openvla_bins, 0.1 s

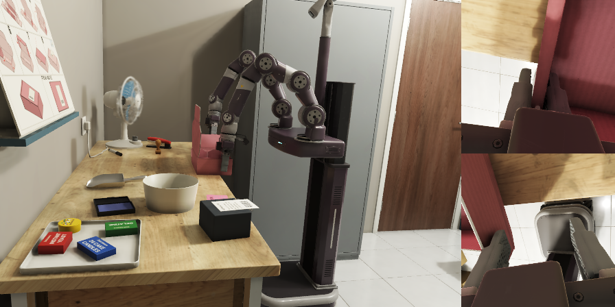R -100 -71 1913, -9 98 -20, -20 17 96, 70. L -31 66 1595, -14 99 6, -18 -9 98, 17. Base. Camera 1281, 6 -98 -20

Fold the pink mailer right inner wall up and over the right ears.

131 124 116 136 128 131 190 128 128 128 128 128 128 0 128 128 128
